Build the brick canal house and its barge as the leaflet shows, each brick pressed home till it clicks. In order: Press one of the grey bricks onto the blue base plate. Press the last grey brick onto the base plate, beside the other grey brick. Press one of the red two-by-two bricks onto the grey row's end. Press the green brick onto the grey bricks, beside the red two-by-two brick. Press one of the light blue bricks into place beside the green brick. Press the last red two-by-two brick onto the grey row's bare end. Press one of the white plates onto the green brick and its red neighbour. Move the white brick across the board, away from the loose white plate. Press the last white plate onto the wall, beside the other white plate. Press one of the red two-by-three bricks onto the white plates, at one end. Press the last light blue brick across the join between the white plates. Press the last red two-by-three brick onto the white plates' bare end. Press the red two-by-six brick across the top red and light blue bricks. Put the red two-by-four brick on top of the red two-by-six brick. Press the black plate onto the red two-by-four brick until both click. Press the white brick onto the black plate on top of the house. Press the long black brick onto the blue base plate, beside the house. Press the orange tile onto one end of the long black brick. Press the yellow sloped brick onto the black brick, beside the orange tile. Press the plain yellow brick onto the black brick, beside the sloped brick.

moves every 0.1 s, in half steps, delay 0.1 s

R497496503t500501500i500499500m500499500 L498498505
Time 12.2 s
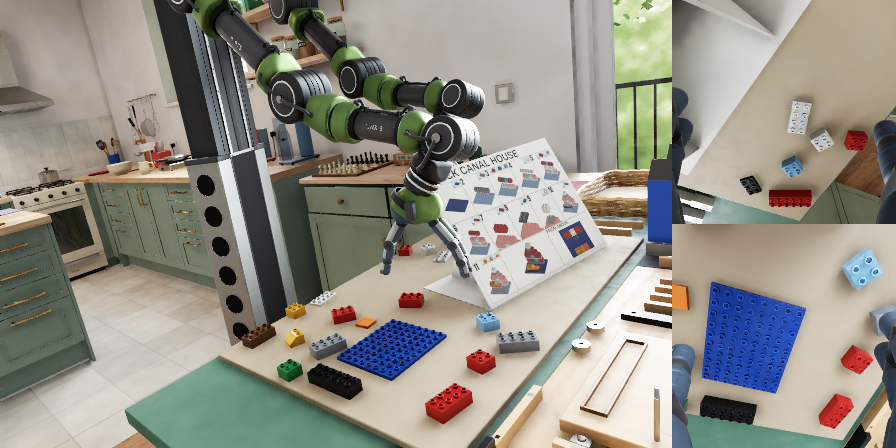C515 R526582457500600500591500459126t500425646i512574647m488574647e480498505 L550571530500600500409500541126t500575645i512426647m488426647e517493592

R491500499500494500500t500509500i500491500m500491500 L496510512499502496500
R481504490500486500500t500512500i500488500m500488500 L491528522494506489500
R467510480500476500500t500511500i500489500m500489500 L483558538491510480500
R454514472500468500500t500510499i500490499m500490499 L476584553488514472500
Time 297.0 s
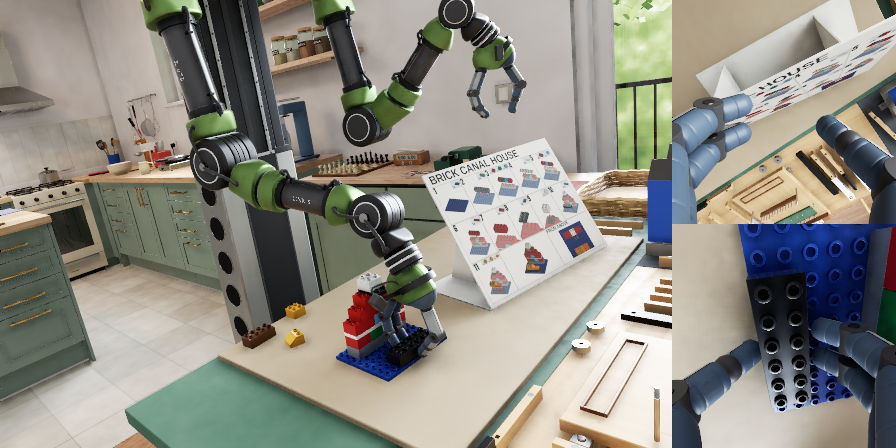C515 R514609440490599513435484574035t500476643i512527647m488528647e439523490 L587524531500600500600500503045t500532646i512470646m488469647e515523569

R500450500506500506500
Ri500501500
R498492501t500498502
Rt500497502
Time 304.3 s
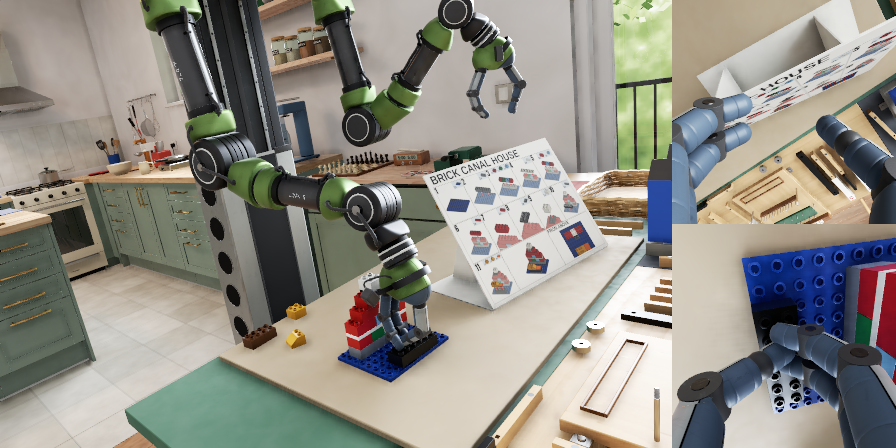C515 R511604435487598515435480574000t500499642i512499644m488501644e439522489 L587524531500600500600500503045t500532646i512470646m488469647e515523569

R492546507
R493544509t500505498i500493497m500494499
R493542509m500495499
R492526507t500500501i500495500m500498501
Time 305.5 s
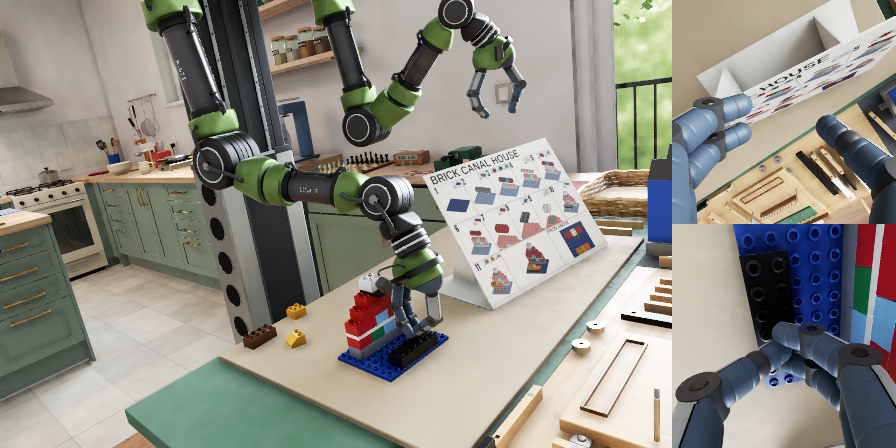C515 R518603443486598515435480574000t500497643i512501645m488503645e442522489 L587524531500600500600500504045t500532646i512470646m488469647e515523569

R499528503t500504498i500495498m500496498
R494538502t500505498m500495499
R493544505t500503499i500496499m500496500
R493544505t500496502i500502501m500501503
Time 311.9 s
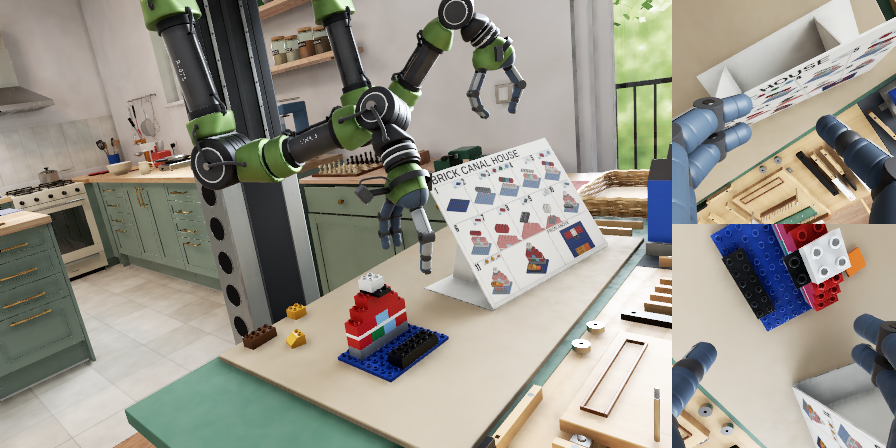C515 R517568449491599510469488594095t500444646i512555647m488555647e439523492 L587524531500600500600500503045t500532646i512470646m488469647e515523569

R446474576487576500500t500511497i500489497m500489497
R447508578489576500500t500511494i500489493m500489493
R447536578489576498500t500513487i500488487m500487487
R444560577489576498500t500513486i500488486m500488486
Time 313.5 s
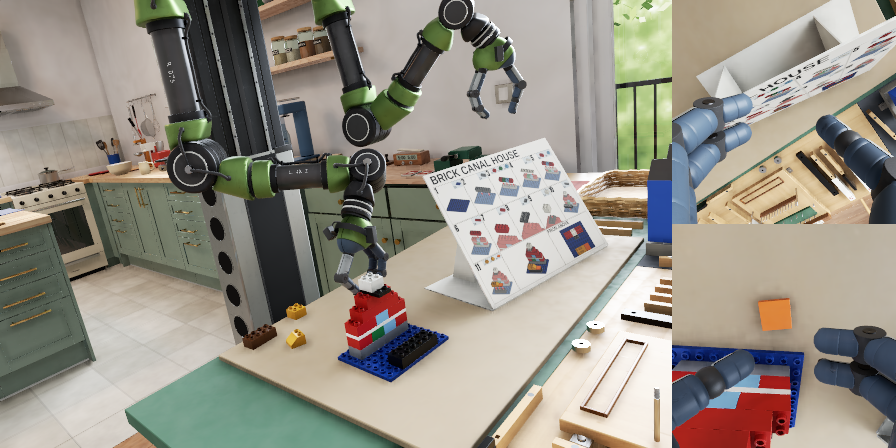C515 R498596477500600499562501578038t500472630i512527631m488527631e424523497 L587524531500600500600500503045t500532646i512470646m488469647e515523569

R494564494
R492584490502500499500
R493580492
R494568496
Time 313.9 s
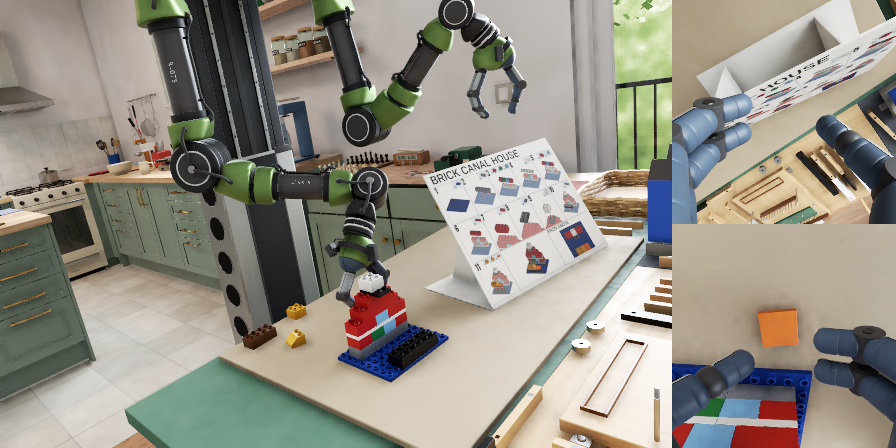C515 R497607476500600500562500578038t500472630i512527631m488527631e426523497 L587524531500600500600500503045t500532646i512470646m488469647e515523569

R496554499500500500500
R498534501
hold
hold
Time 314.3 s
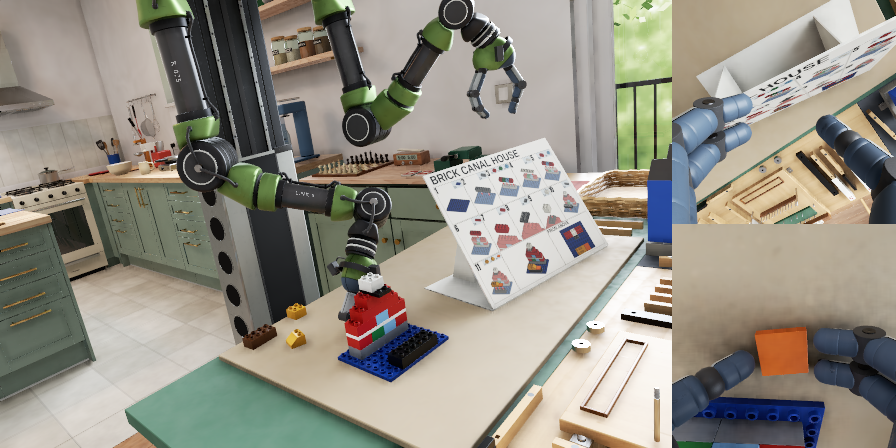C515 R496615475500600500563500578037t500473629i512527631m488527631e429523496 L587524531500600500600500503045t500532646i512470646m488469647e515523569

Rt500500501
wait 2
R499500503
R498496501
hold
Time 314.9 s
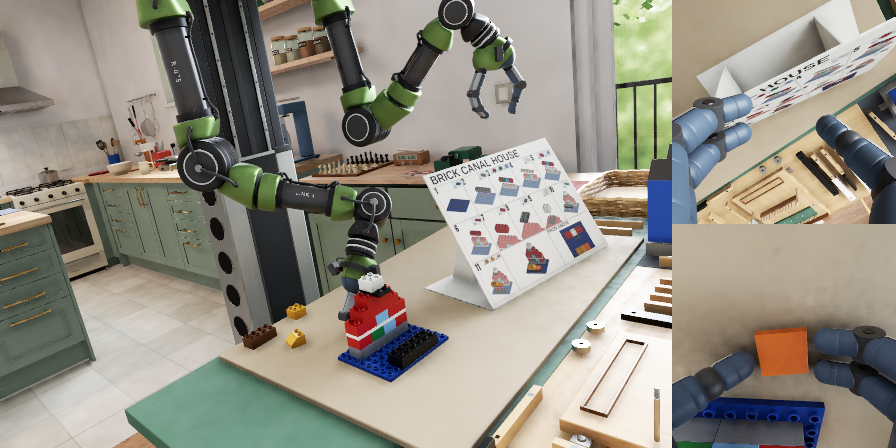C515 R496615475500600499563501578037t500472629i512527631m488527631e430523496 L587524531500600500600500503045t500532646i512470646m488469647e515523569

Rt500500501
hold
R499498503
hold
Rt500505500i500496500m500496500
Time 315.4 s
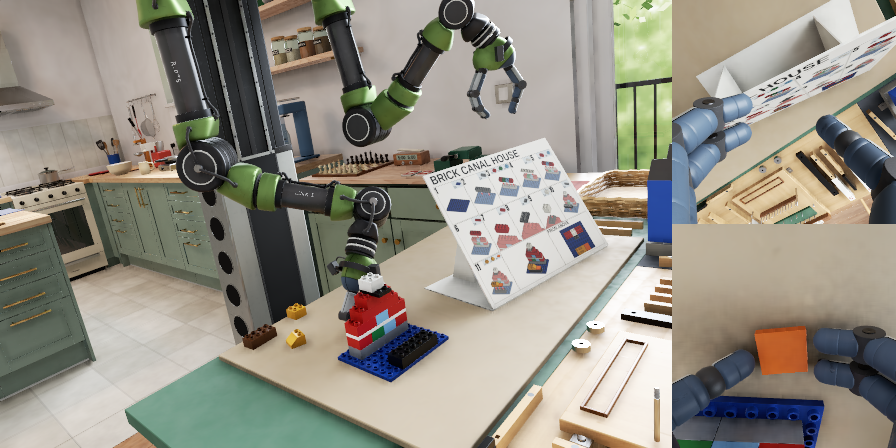C515 R496614475500600500562500578037t500472630i512527631m488527631e429523496 L587524531500600500600500503045t500532646i512470646m488469647e515523569

Rt500506500i500495500m500495500
Rt500506499i500495500m500495500
Rt500506499i500495500m500495500
Rt500506500i500495500m500495500
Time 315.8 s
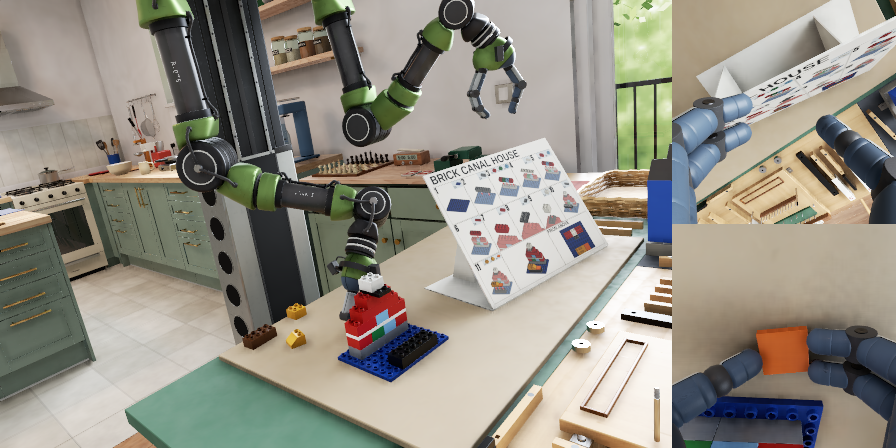C515 R497614475500600500562500578027t500478630i512522631m488522631e429523496 L588524531500600500600500503045t500532646i512470646m488469647e515523569

Rt500501499i500499499m500499499
Rt500502498i500498498m500498498
hold
Rt500504498i500497499m500497499
hold
Rt500502500
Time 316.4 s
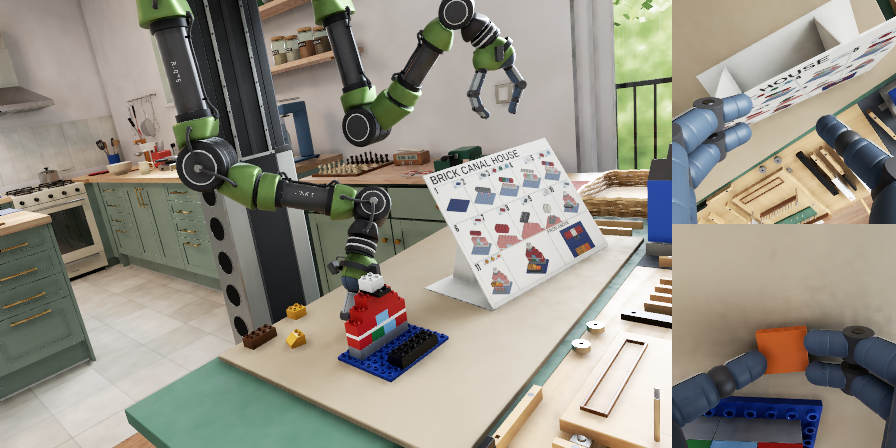C515 R497614476500600500562500578023t500481628i512521630m488521630e429523496 L588524531500600500600500503045t500532646i512470646m488469647e515523569

R497496499t500502500
R497494499
R497488499
R498480501
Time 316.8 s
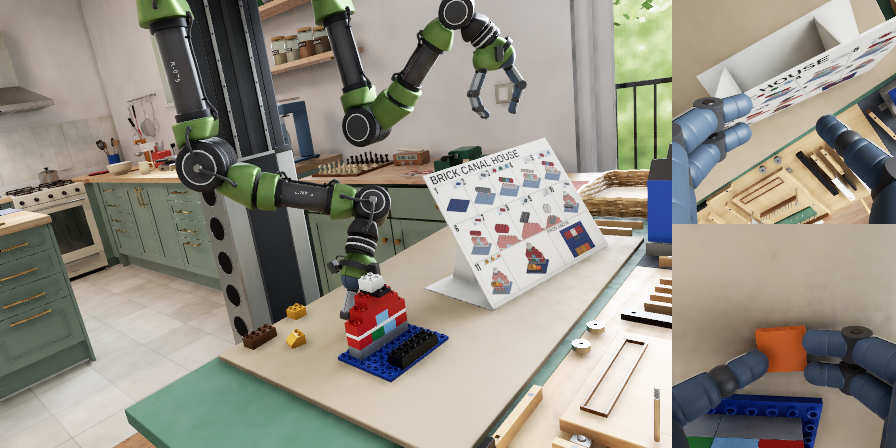C515 R496614475500600500562500578021t500481629i512520630m488520630e429523496 L588524531500600500600500503045t500532646i512470646m488469647e515523569

R498468501
R499454503
R498422501
R500392500
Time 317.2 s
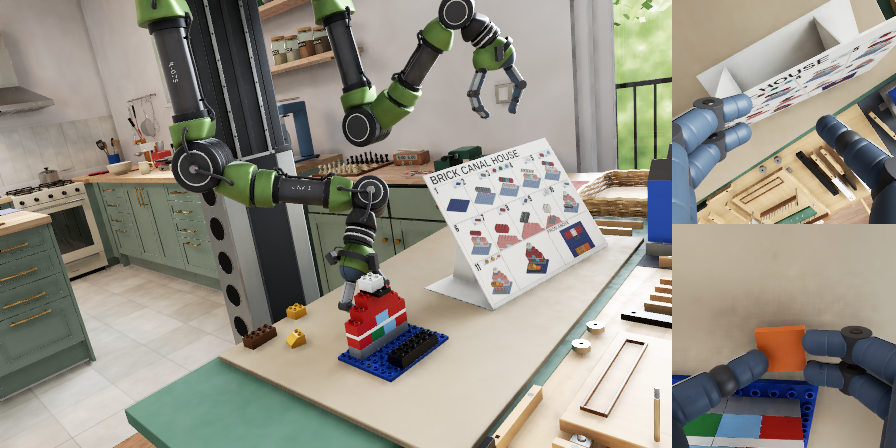C515 R497608475500600500562500578021t500481629i512520630m488520630e427523496 L588524531500600500600500503045t500532646i512470646m488469647e515523569

R504374492498502494500
R509376484493502487500
R517400471489504474500
R530426458484506465500
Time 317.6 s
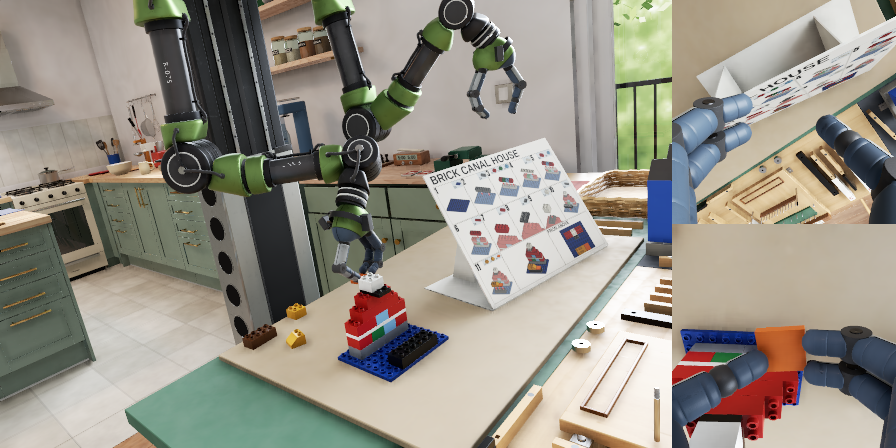C515 R498587474505600498563498578021t500481629i512520630m488520630e421523497 L587524531500600500600500503045t500532646i512470646m488469647e515523569

R543442441484510465500t500503499i500498500m500498500
R556444425486512471500
R567440413492514488500
R572440409499514504500
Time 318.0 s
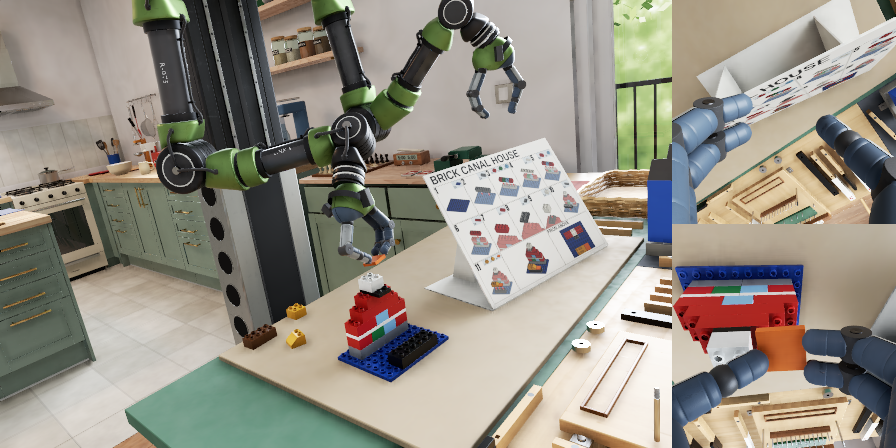C515 R506576463523597489567493574021t500482629i512520631m488520631e419523498 L587524531500600500600500503045t500532646i512470646m488469647e515523569

R566448417508512523500
R554462430514510533500
R541496448515508537500
R531536462513506531500
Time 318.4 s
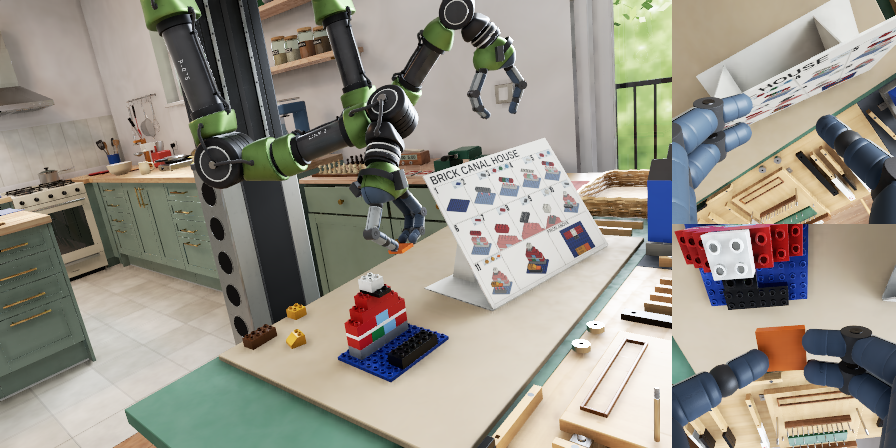C515 R517568448510599493572498569021t500482629i512520631m488520631e440523493 L588524531500600500600500503045t500532646i512470646m488469647e515523569

R517580477509504520500
R505612490
R497630499
R496632501
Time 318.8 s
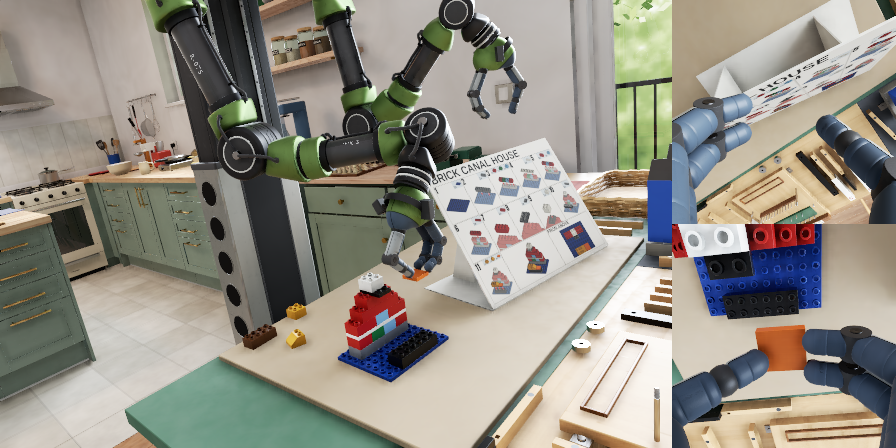C515 R521582444497600498574504568021t500482629i512520631m488520631e454520487 L588524531500600500600500503045t500532646i512470646m488469647e515523569

R496616501
R498594501
R498558501
hold
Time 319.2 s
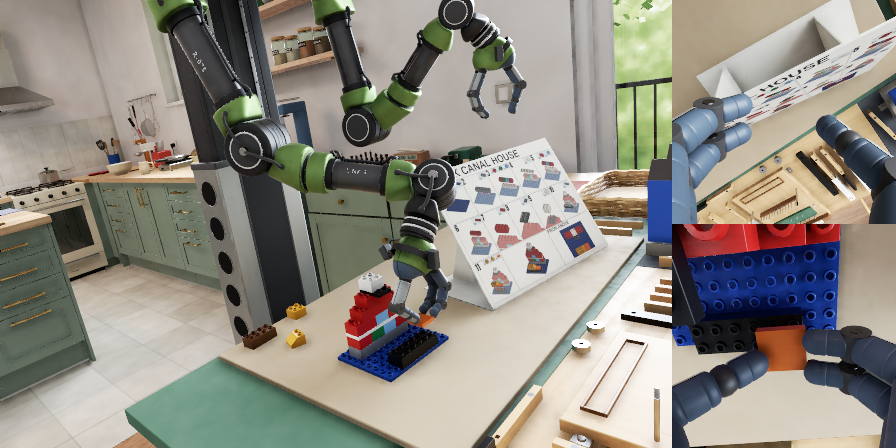C515 R520602444497600498574504567021t500482629i512520631m488520631e458518486 L588524531500600500600500503045t500532646i512470646m488469647e515523569

hold
Rt500504498
hold
hold
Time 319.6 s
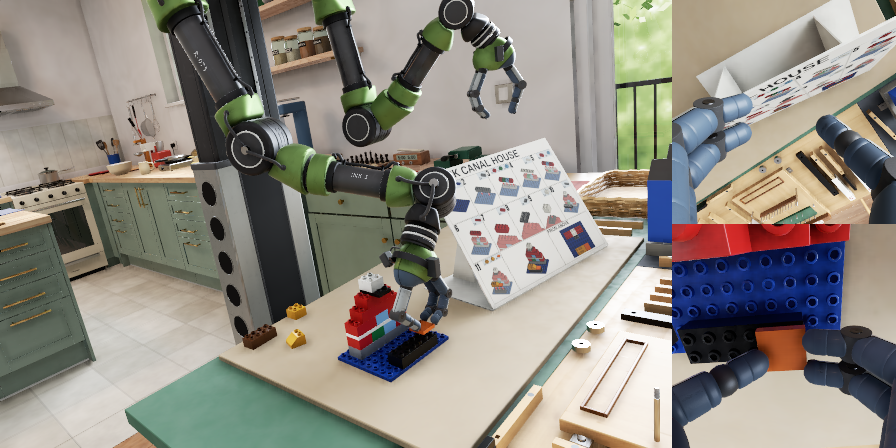C515 R520604445498600498574503567021t500482629i512520631m488520631e459518485 L587524531500600500600500503045t500532646i512470646m488469647e515523569

hold
R498506501
R497512499
R497514499
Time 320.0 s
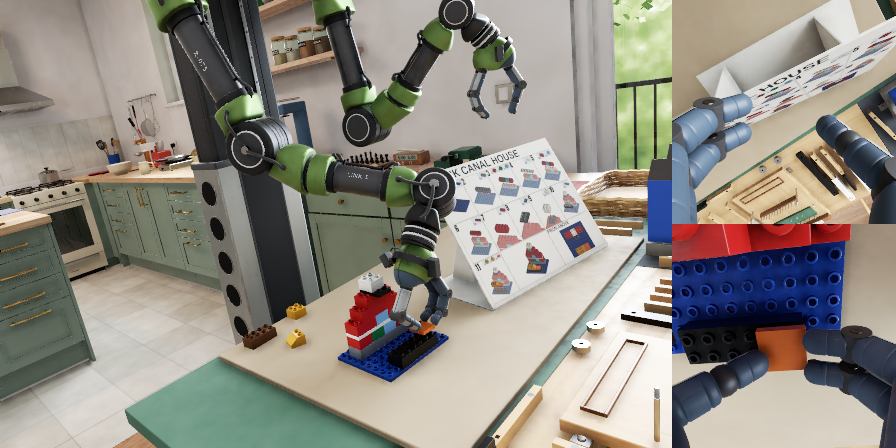C515 R520605444498600498574503567021t500482629i512520631m488520631e459518485 L588524531500600500600500503045t500532646i512470646m488469647e515523569

R498510501
hold
R499502503
R501502502
R500502500
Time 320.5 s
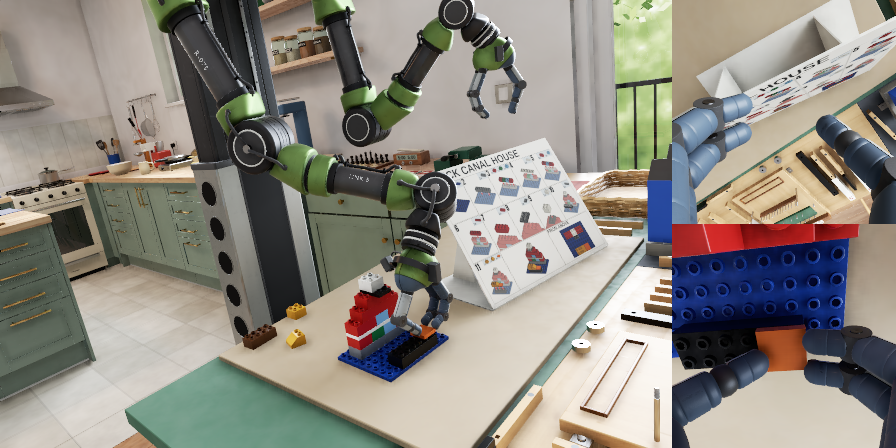C515 R520606444498600498574503567021t500482629i512520631m488520631e460517485 L587524531500600500600500503045t500532646i512470646m488469647e515523569

R499502498
hold
hold
R496502499
hold
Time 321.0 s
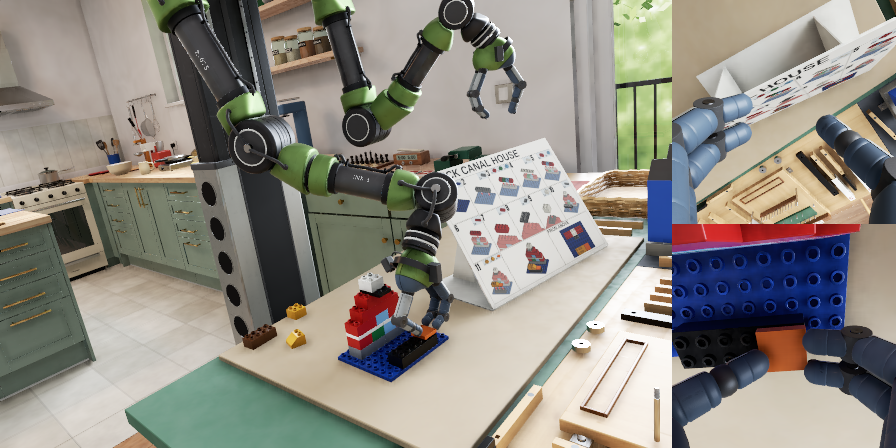C515 R521607444498600498574503568021t500482628i512520631m488520631e460517485 L588524531500600500600500503045t500532646i512470646m488469647e515523569

R494502502
R497502503
hold
R497510503
R496518501
R496524501
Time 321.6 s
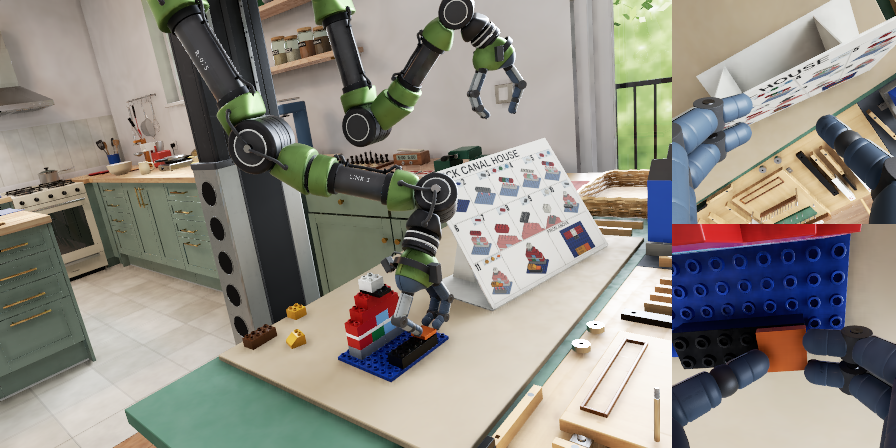C515 R521607444498600498574503567021t500482628i512520631m488520631e460517485 L587524531500600500600500503045t500532646i512470646m488469647e515523569

R496526501
R496524501t500503500i500497500m500497500
R496522501
R496512501
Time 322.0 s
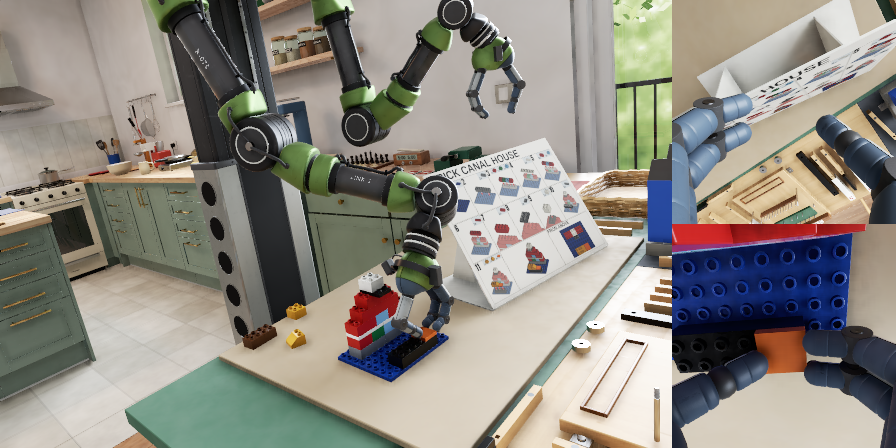C515 R521608444498600497574504567022t500481627i512520629m488520629e462516484 L587524532500600500600500503045t500532646i512470646m488469647e515522569

R496502501
hold
R496502501
hold
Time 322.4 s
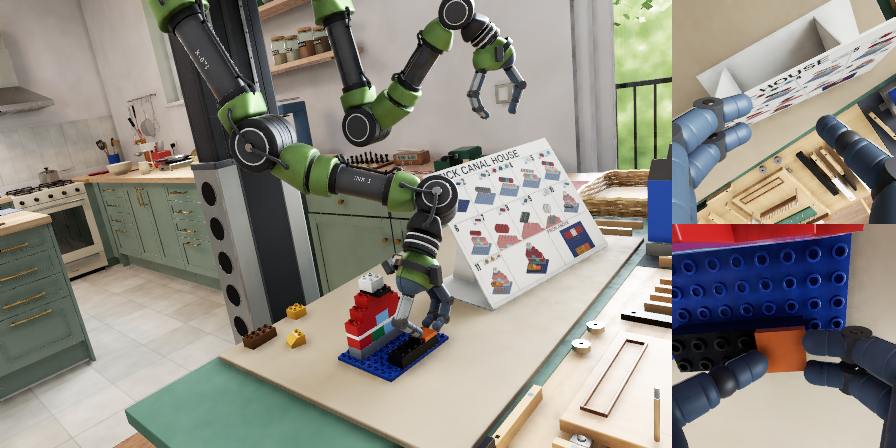C515 R521608444498600497574504567022t500481628i512520630m488520630e461517485 L588524531500600500600500503045t500532646i512470646m488469647e515523569

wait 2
Rt500502499
R496504501t500501500i500499500m500499500
Rt500499500i500501500m500501500
Rt500498500i500502500m500502500
Rt500496500i500504500m500504500
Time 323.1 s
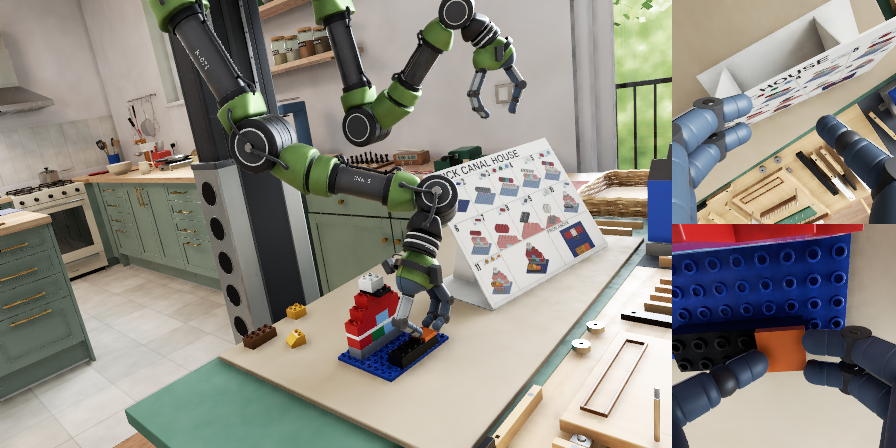C515 R521608444498600497574503568022t500481628i512520630m488520631e461517485 L588524531500600500600500503045t500532646i512470646m488469647e515523569

Rt500494501i500505500m500505500
Rt500491501i500505500m500505500
Rt500491502
Rt500491502
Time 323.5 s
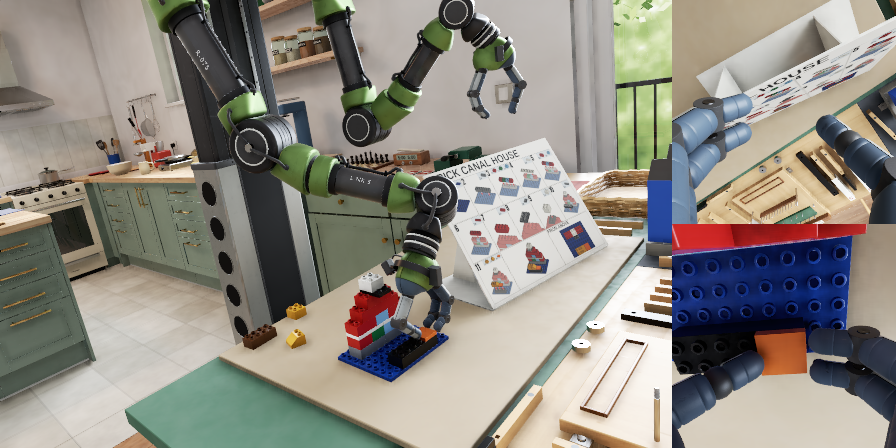C515 R521608444498600498574503568030t500478628i512524631m488524631e461517485 L588524531500600500600500503045t500532646i512470646m488469647e515523569

Rt500491503
R496496499t500493503
R497474499
R497450499t500497502
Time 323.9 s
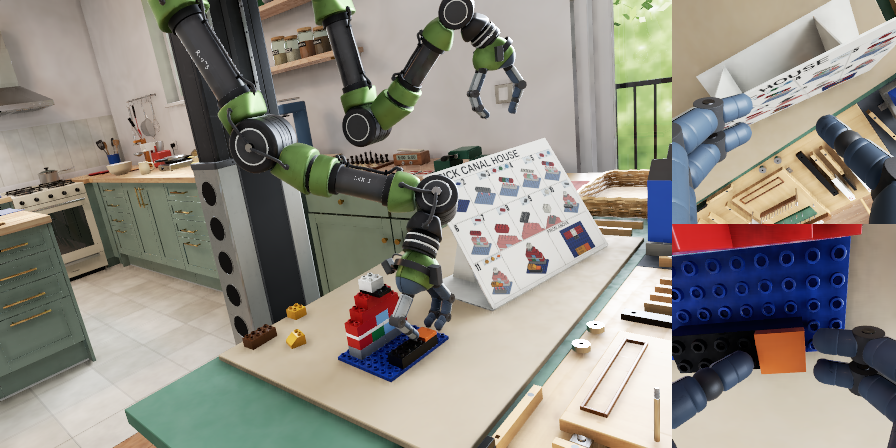C515 R521608444498600497574504567039t500471629i512526631m488526631e461517485 L588524531500600500600500503045t500532646i512470646m488469647e515523569

R499450498t500503500
Rt500504499
Rt500504499
R498498501
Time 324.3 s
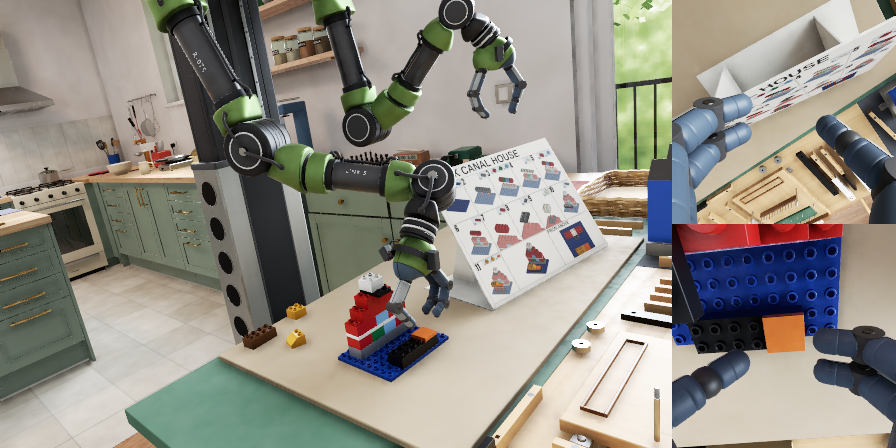C515 R520601444498600498574503567039t500470630i512526631m488526631e458518486 L587524531500600500600500503045t500532646i512470646m488469647e515523569

hold
hold
Rt500495506i500506506m500506506
Rt500480514i500520514m500520514
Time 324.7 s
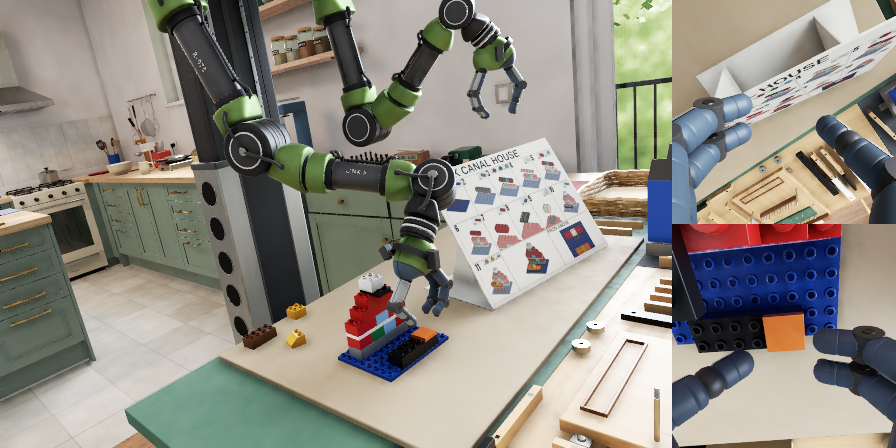C515 R521601444498600498574503567038t500472630i512526631m488526631e458518486 L588524531500600500600500503045t500532646i512470646m488469647e515523569

Rt500463516i500537516m500537516
Rt500463510i500540510m500540510
hold
Rt500489500i500513499m500513499
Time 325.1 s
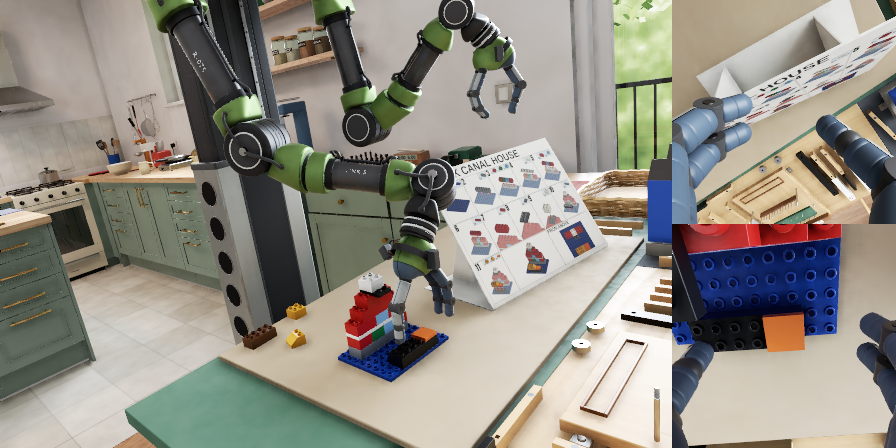C515 R520601444498600498574503567116t500434647i512567648m488567648e458518486 L587524531500600500600500503045t500532646i512470646m488469647e515523569

Rt500494499
Rt500496499
R502498499t500503499i500496500m500496500
R521490488t500511500i500488500m500488500
R546480473501500497500t500511500
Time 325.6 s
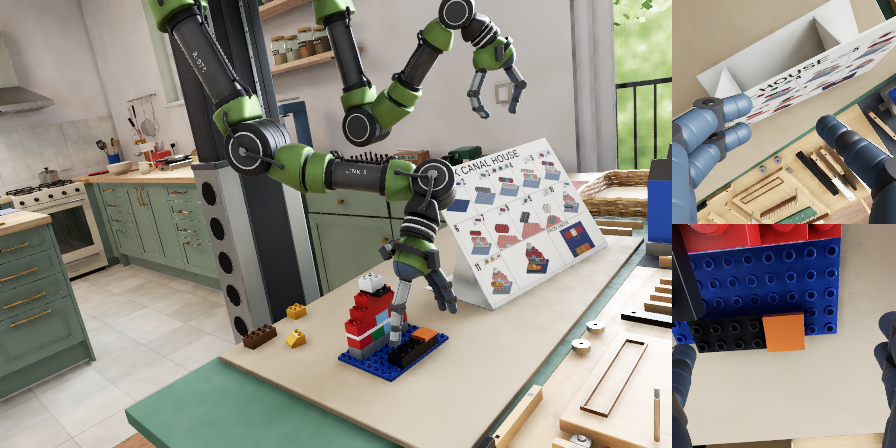C515 R521601444498600498574503567126t500427646i512573647m488573647e458518486 L588524531500600500600500503045t500532646i512470646m488469647e515523569

R575468455t500511499i500490499m500490499
R592462447503500497500t500510499i500490499m500490499
R592460447t500511500i500489500m500489500
R576466456503500497500t500512500i500488500m500488500
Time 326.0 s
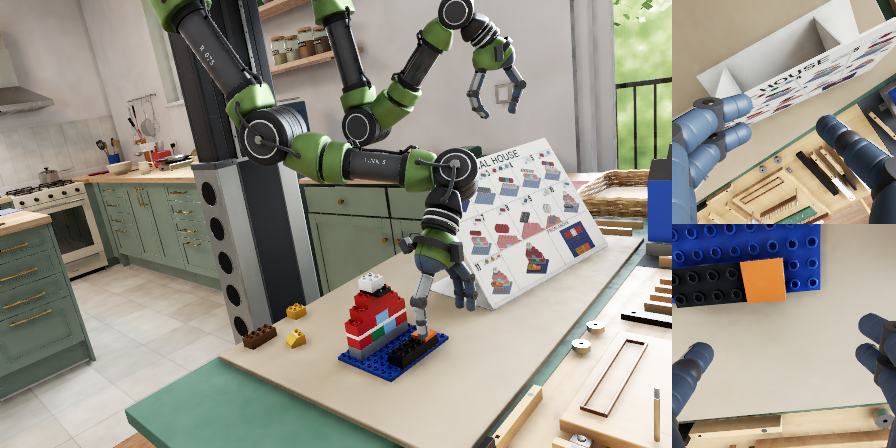C515 R532596438499600499574502568100t500441645i512558647m488558647e469513480 L587524531500600500600500503045t500532646i512470646m488469647e515523569

R546478473t500512500i500488500m500488500
Rt500512500i500488500m500488500
R501496497t500512500i500488500m500488500
Rt500503500i500498500m500498500
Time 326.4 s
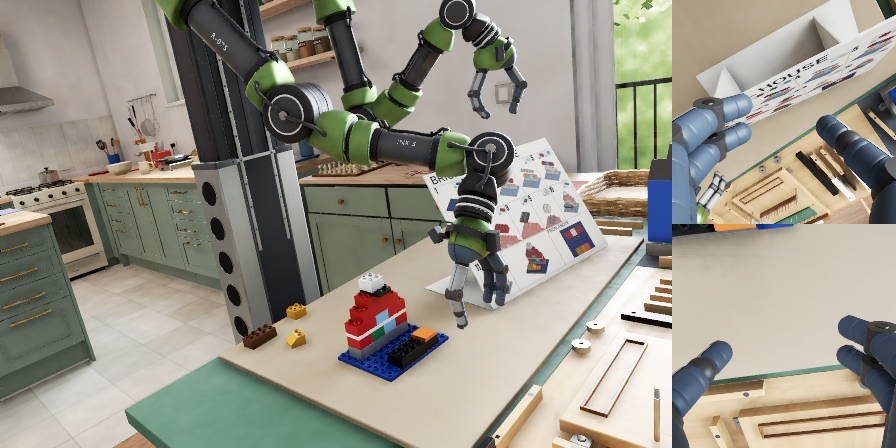C515 R542592432500600500574500567072t500455645i512544647m488544647e480505475 L588524531500600500600500503045t500532646i512470646m488469647e515523569

Rt500504500i500497500m500497500
Rt500504500i500496500m500496500
R498498501t500505500
Rt500504500i500495500m500495500
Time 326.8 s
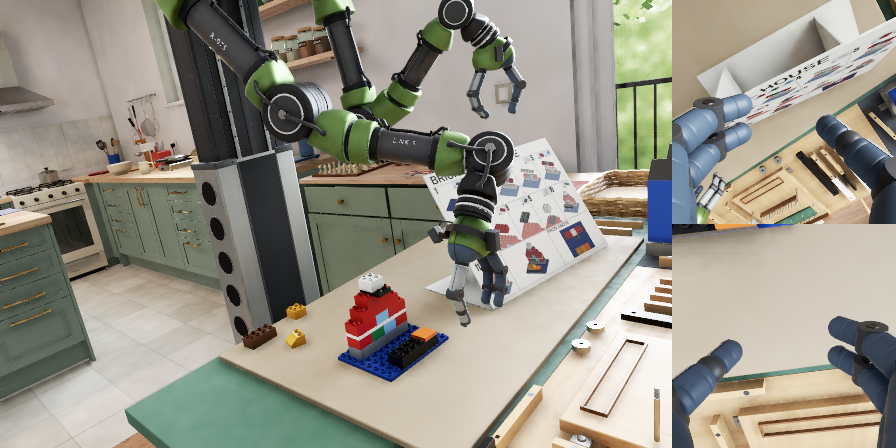C515 R542592432500600500574500568060t500462646i512538647m488538647e481505475 L587524531500600500600500503045t500532646i512470646m488469647e515523569

Rt500503500i500498500m500498500 B499496500
Rt500506499i500495499m500495499 B496486500
Rt500501500i500498500m500498500 B492472501
Rt500499500i500499500m500499500 B489458501
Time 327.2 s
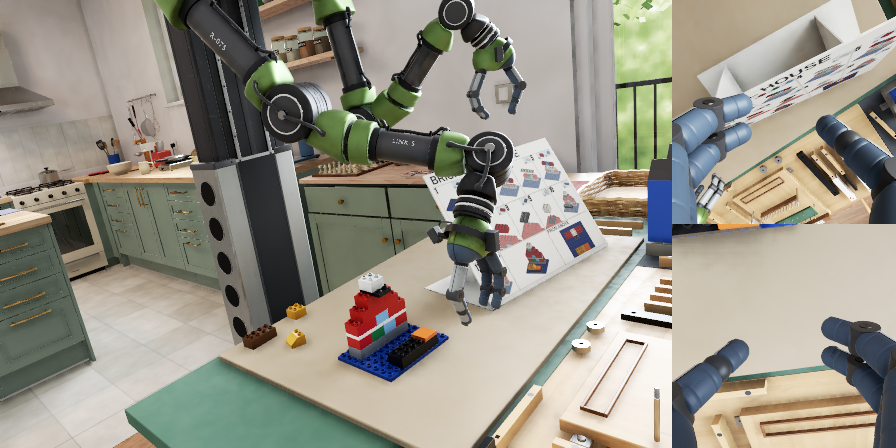C515 R541592431500600500574500568050t500467645i512534647m488534647e478505474 L587525531499600500600501503045t500532646i512470646m488469647e513523568

B486448501
B485443501
B485443502
B487449502
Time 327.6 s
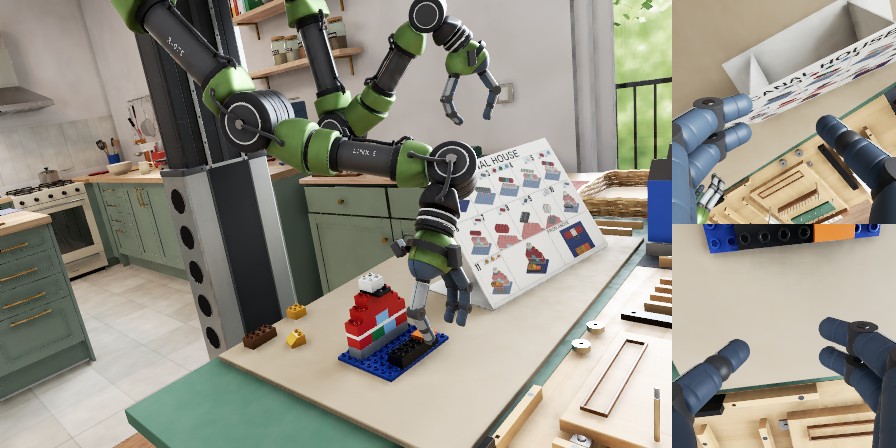C515 R522592420500600500574500568050t500466645i512533647m488533647e460506463 L567524519500600500600500504045t500532646i512470646m488469647e495523557

B489459501
B492472500
B496487500
hold
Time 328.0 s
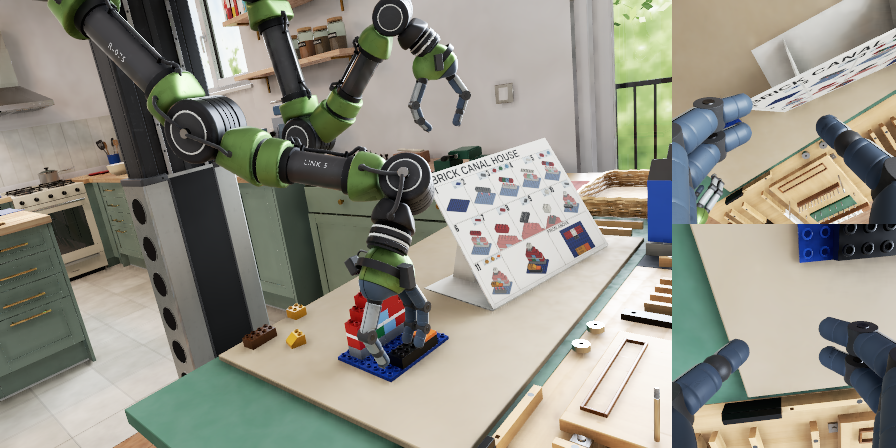C515 R506592410501600500573499568050t500466645i512533647m488533647e445505453 L550524509500600501600500504045t500532646i512470646m488469647e479523548

hold
hold
hold
hold
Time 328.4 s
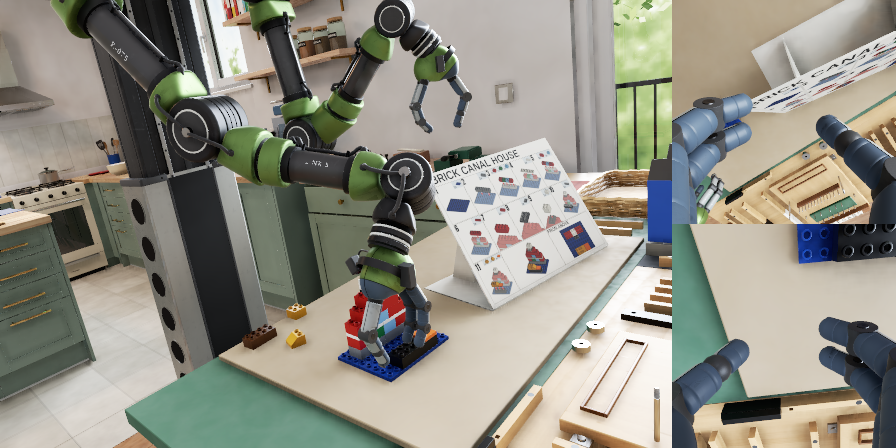C515 R507592411500600500573500568050t500466645i512533647m488533647e445505453 L552524510499600500600501504045t500532646i512470646m488469647e478523547

R493470498 B500500500
R494442502499502498500
R491422512497510492500
R481422526493518487500
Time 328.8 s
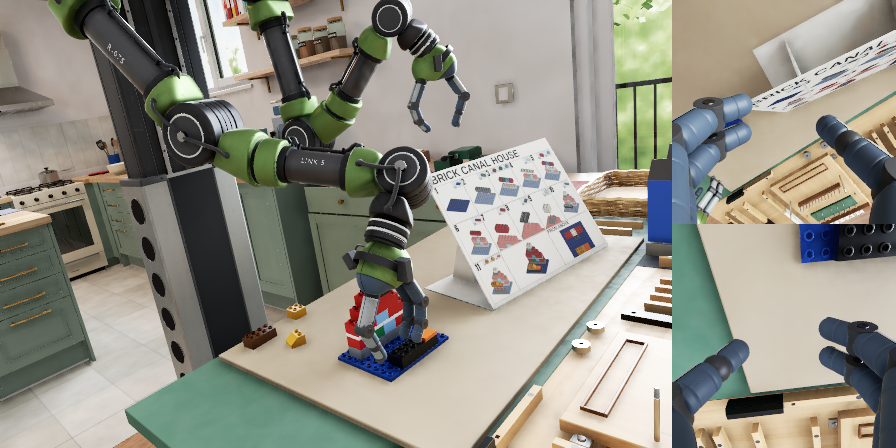C515 R506588410501600500573500568050t500466645i512533647m488533647e442507454 L551524510500600500600500504045t500532646i512470646m488469647e478523548

R472442535493526479500
R463468540491532475500
R460492542492536471500
R461504541494536470500
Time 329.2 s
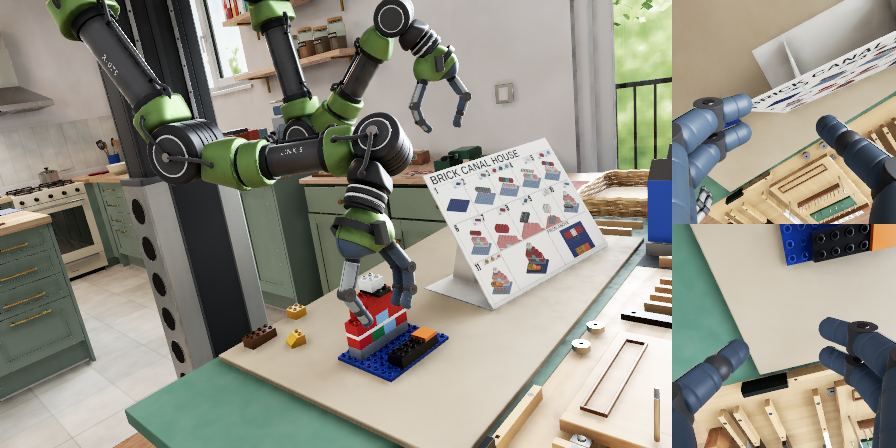C515 R503577415511599495582494557050t500466645i512533647m488533647e431514459 L551524510500600500600500504045t500532646i512470646m488469647e478523548

R462508543496536472500
R462510543496536472500
R461510546499536473500
R459510546503536473500
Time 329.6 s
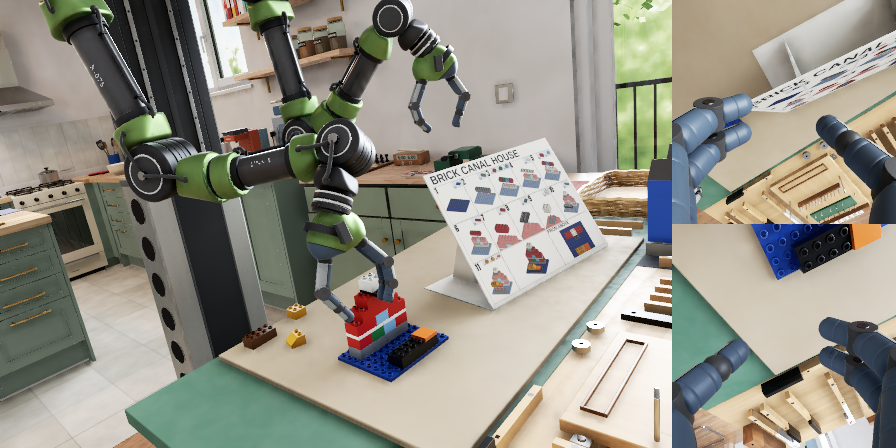C515 R497578422526596487590480539050t500466645i512533647m488533647e417520466 L551524510500600500600500504045t500532646i512470646m488469647e478523547

R460510548508538476500
R458512551511538477500
R458512551512540481500
R456512551516540484500
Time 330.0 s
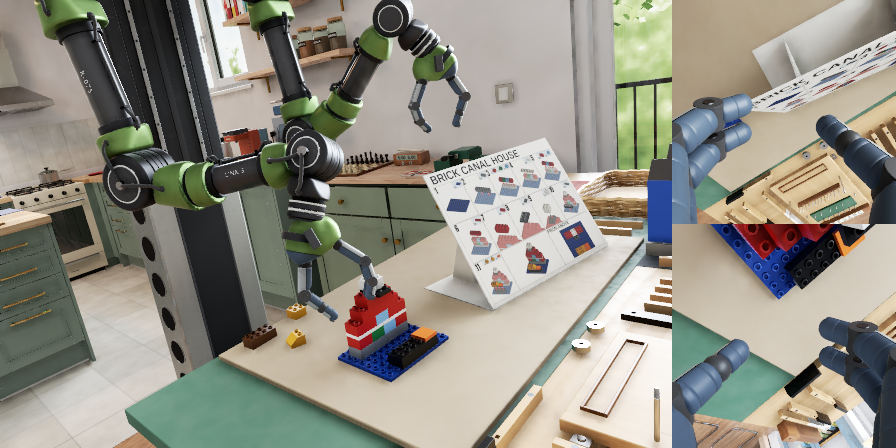C515 R490580431537591483592466516050t500466645i512533647m488533647e404523470 L551524510500600500600500504045t500532646i512470646m488469647e479523547

R456510551519540487500
R456510551521538488500
R458510551522538490500
R458512551522540490500
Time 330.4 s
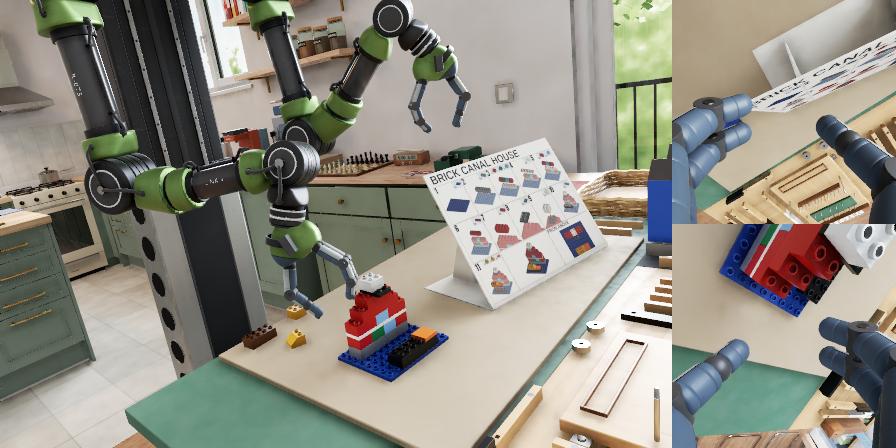C515 R483582439541590482590457490050t500466645i512533647m488533647e394523474 L551524510500600500600500504045t500532646i512470646m488469647e479523547

R458510551523540494500
R456510551525540498500
R458510551524538502500
R460510550524538507500
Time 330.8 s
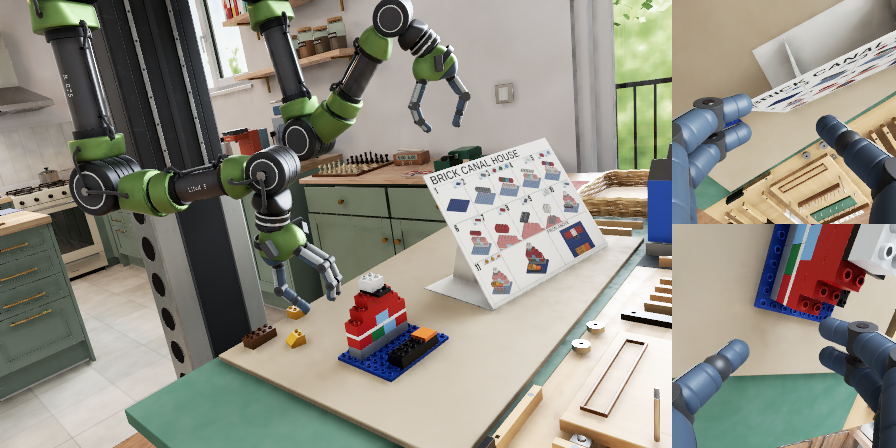C515 R476584448540590485582457463050t500466645i512533647m488533647e385523476 L551524510500600500600500504045t500532646i512470646m488469647e479523547

R462510549521538512500
R463510547520538516500
R465508546519538519500
R467508544518536521500
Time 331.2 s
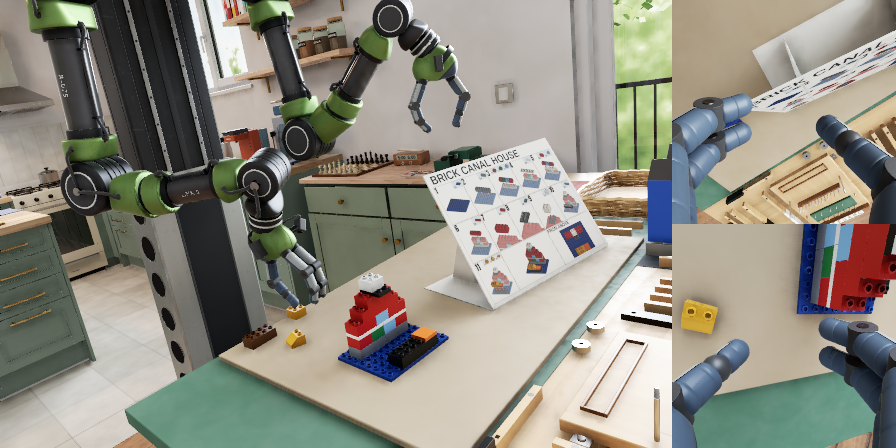C515 R469586457532594488573468439050t500466645i512533647m488533647e382523477 L551524510500600500600500504045t500532646i512470646m488469647e479523547

R468508541516536522500
R468510541515536524500
R470514540513536525500
R470520540511534526500
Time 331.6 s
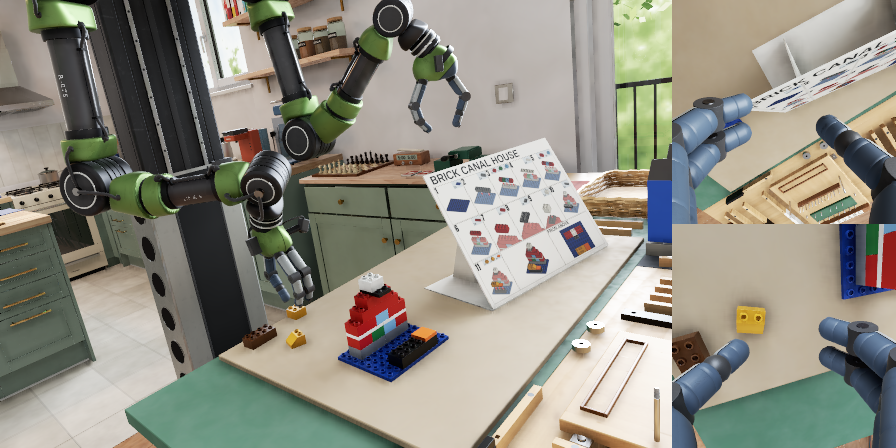C515 R463588464516598492560484422050t500466645i512533647m488533647e381523477 L551524510500600500600500504045t500532646i512470646m488469647e479523547

R475534532509528520500
R484542520507518513500
R491534510
hold
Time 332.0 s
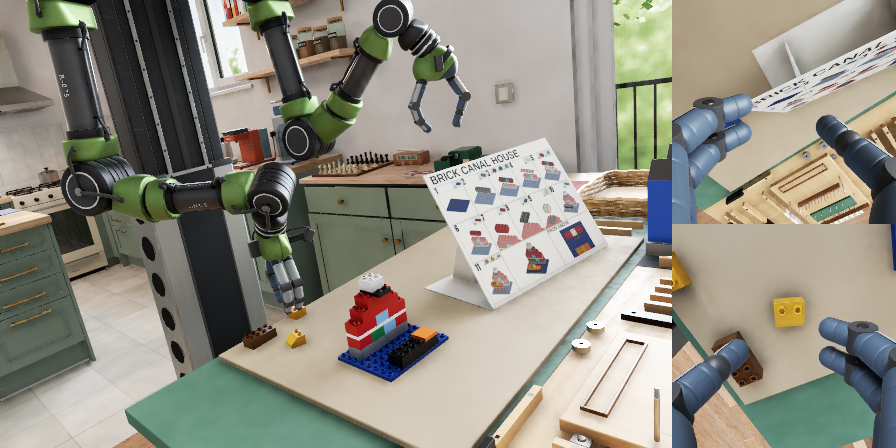C515 R459593470502600496546495412050t500466645i512533647m488533647e382523477 L551524510500600500600500504045t500532646i512470646m488469647e479523547

hold
hold
Rt500504500i500505500m500505500
Rt500502501
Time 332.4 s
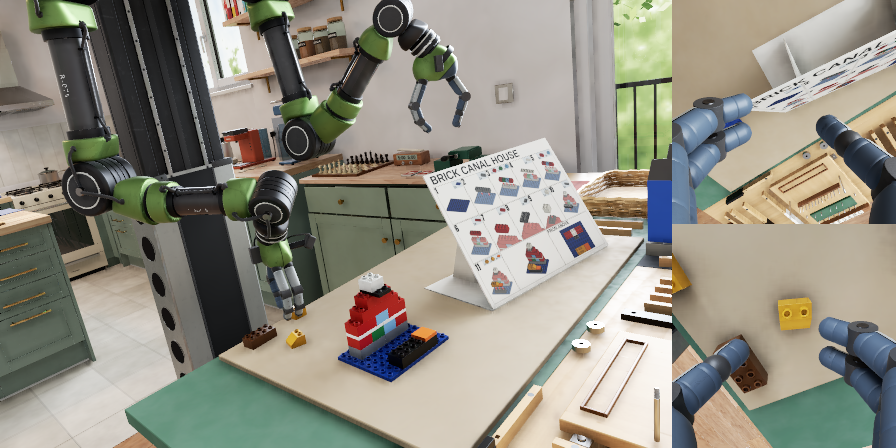C515 R458595471502600497546496411050t500466645i512533647m488533647e383523477 L551524510500600500600500504045t500532646i512470646m488469647e479523547

Rt500502501
Rt500502501i500505500m500505500
Rt500503500i500505500m500505500
Rt500504500i500505500m500505500
